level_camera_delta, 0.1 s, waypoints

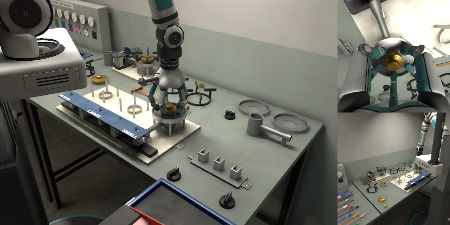R 2 506 883, -1 100 0, 39 0 92, 60, tips 0 -38 147, 36 -11 147, 23 31 146, -23 31 147, -36 -11 147. Base. Camera 589, 0 51 86, 100 0 0

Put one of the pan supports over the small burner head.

R501469501500499499501t500499500i502499500m501501500r499500500l500500500 B500500500
